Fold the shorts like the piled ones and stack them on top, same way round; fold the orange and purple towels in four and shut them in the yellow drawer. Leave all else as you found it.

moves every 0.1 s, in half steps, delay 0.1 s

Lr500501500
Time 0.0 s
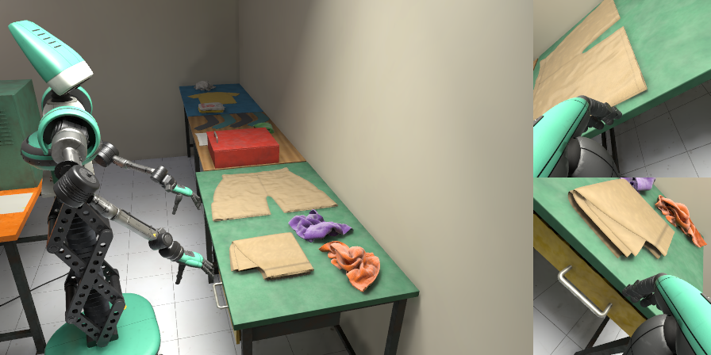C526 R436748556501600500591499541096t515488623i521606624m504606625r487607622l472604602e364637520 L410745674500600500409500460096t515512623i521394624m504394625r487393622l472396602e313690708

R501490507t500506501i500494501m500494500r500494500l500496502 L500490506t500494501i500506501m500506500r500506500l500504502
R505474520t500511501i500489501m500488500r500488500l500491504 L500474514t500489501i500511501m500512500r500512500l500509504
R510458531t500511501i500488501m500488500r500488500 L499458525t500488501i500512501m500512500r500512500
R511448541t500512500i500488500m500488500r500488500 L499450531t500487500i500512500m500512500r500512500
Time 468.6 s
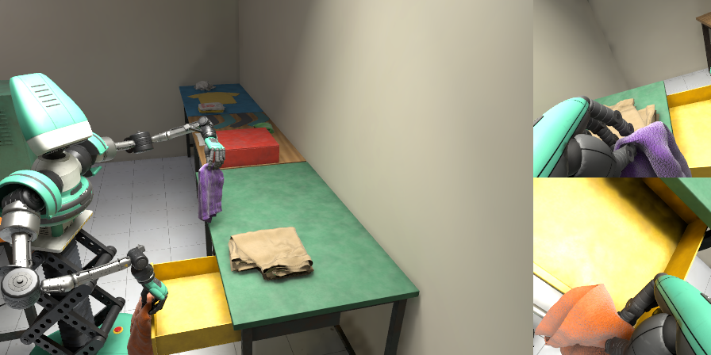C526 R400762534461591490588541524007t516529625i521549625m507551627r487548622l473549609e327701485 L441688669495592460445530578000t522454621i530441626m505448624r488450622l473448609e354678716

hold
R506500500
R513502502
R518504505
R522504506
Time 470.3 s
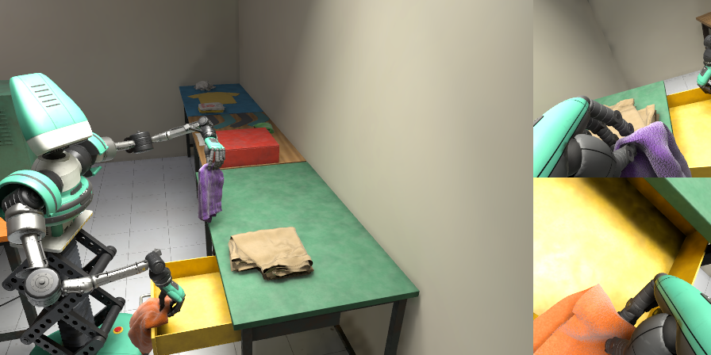C526 R415770538463592490589538524007t516529625i521549625m507551627r487548622l473549609e338708495 L441688669495592460445530578000t522454621i530441626m505448624r488450622l473448609e354678716

R504504502501500499500
hold
R500500500
hold
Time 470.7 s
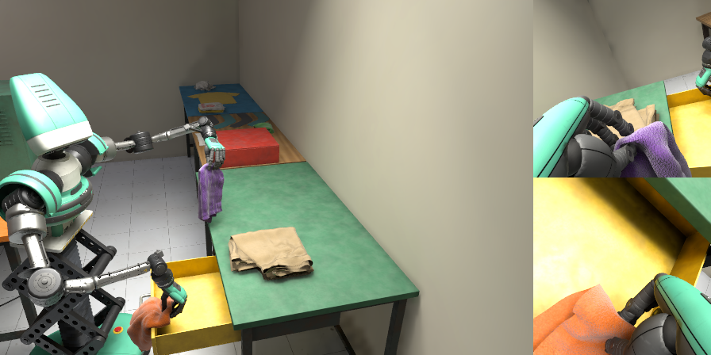C526 R416770539464593490589537525007t516529625i521549625m507551627r487548622l473549609e338709495 L441688669495592460445530578000t522454621i530441626m505448624r488450622l473448609e354678716

hold
hold
hold
hold
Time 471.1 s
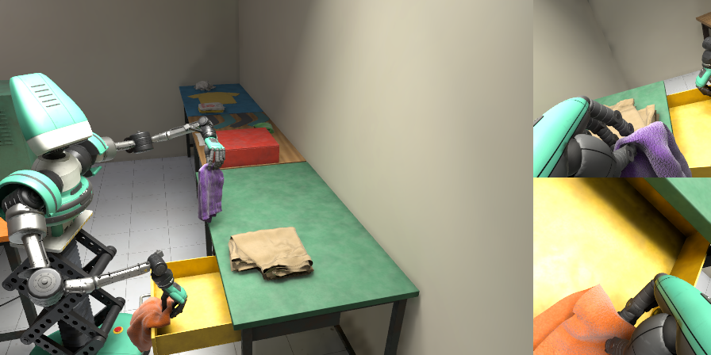C526 R416770539464593490589537524007t516529625i521549625m507551627r487548622l473549609e338709496 L441688669495592460445530578000t522454621i530441626m505448624r488450622l473448609e354678716

hold
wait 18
R499484499500504497500
R497466500502508493500
R497450500502510490500
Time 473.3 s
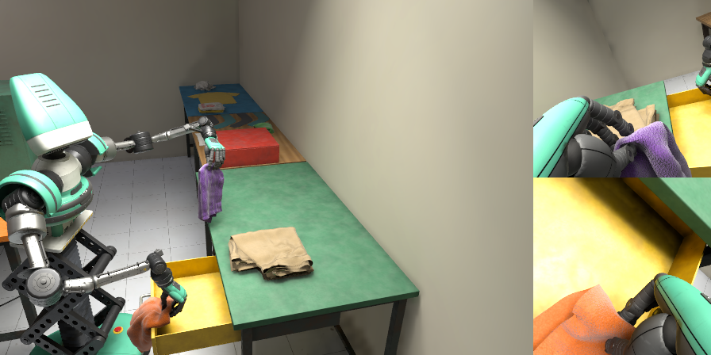C526 R416767539466594492591535522007t516529625i521549625m507551627r487548622l473549609e337708494 L441688669494592460445530578000t522454621i530441626m505448624r488450622l473448609e354678716

R496442501502512487500
R496440504502512487500
R496440504502512487500
R497440506503512489500
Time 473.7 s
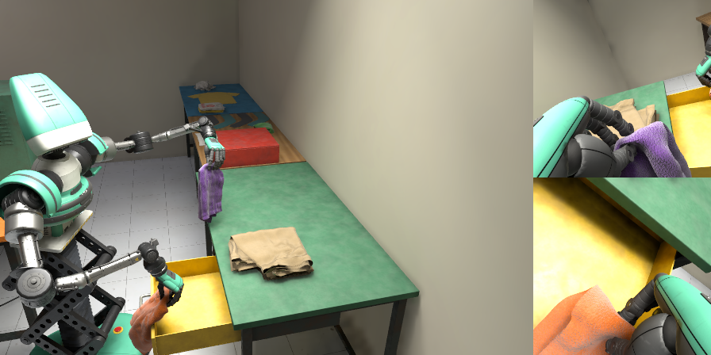C526 R415755539474597495596526514007t515529625i521550625m507552627r487549622l473549609e333704490 L441688669495592460445530578000t522454621i530441626m505448624r488450622l473448609e354678716

R496440507503514489500
R495440510502520487500e495482489
R497438514502526487500
R498436521503530486500t505541481
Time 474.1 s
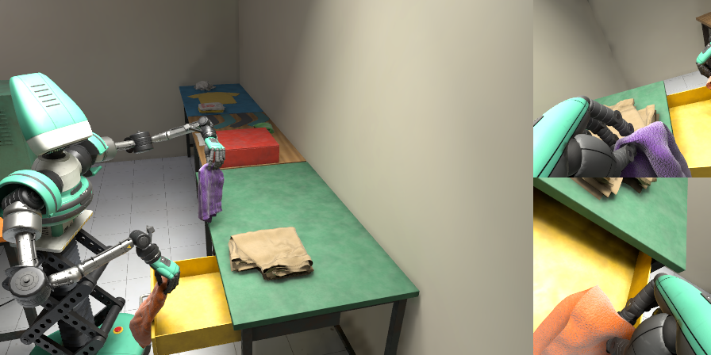C526 R415742542484599500599516501007t514529625i521550625m507552627r487549622l473549609e332701487 L441688669495592460445530578000t522454621i530441626m505448624r488450622l473448609e354677716

R498438527502532484500
R500442530502532484500
R500448535503530486500
R499458537502530484500
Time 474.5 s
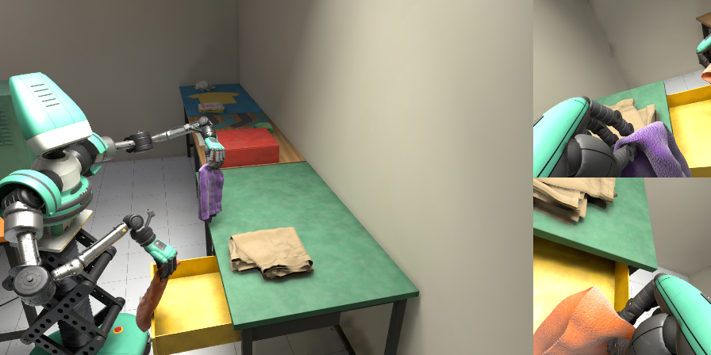C526 R415728549497600506597504475007t513530625i521550625m508553628r487550622l473549609e336703490 L441688669494592460445530578000t522454621i530441626m505448624r488450622l473448609e354678716

R497472538500530486500
R499482540500532486500
R499488545500532486500
R498492548499532487500
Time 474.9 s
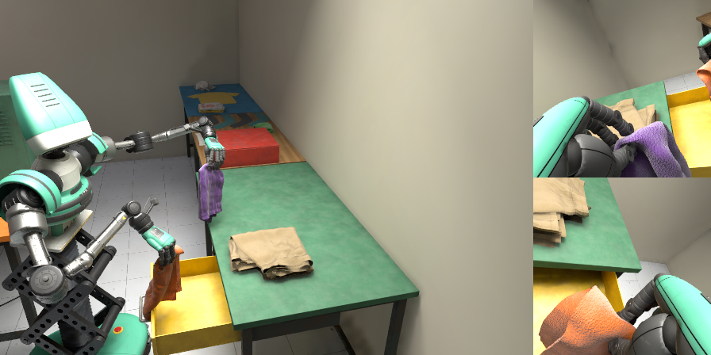C526 R415725557508600506589496455007t512530625i521550625m508553628r487550623l473549609e343708499 L441688669495592460445530578000t522454621i530441626m505448624r488450622l473448609e354678716

R497494549499532487500
R496494548498528489500r502493497e542512554
R496494551499524490500e561460525
R496496548500524489500e584394498
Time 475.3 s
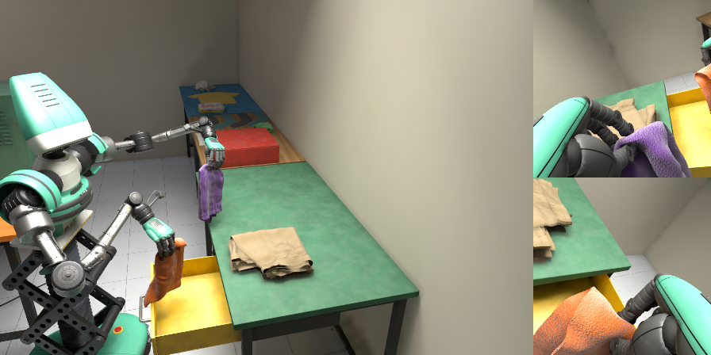C526 R414723569519598503576487436006t511530624i521549625m508553628r488550623l473549609e353708508 L441688669495592460445530578000t522454621i530441626m505448624r488450622l473448609e354678716

R496498537499526490500e586358496
R495500527499526493500e573364516
R495506530499524496500e560390540
R493516537497524497500e550418560
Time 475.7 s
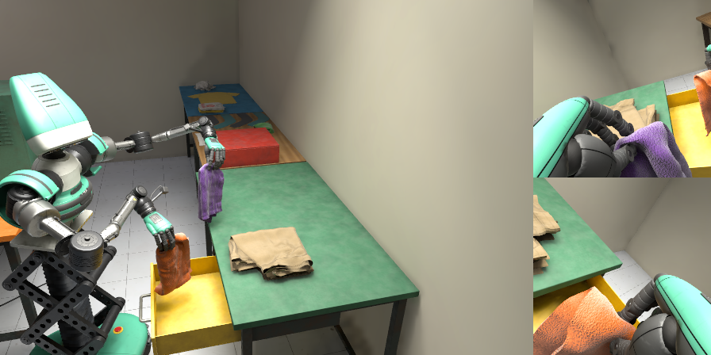C526 R414724575525597498564482425006t510530624i521549625m508553628r488550623l473549609e369681512 L441688669495592460445530578000t522454621i530441626m505448624r488450622l473448609e354678716

R493528539497524497500e542448571
R494540541496524498500e533474576
R495542535497520500500e523492566
R494532525499514499500e513502546
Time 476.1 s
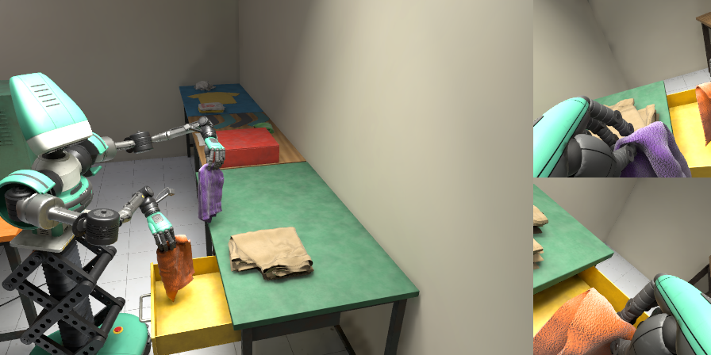C526 R413732584525596491550479416006t509530624i521549625m508553628r488550623l473549609e376673527 L441688669495592460445530578000t522454621i530441626m505448624r488450622l473448609e354678716

R494520514e506502527
R497506506500502500500
hold
hold
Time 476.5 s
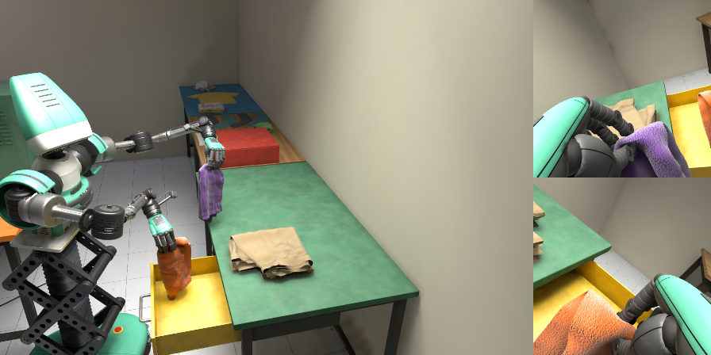C526 R412734585525596490548479415006t509530624i521549625m508553628r488550623l473549609e377674531 L441688669495592460445530578000t522454621i530441626m505448624r488450622l473448609e354678716

hold
hold
hold
hold
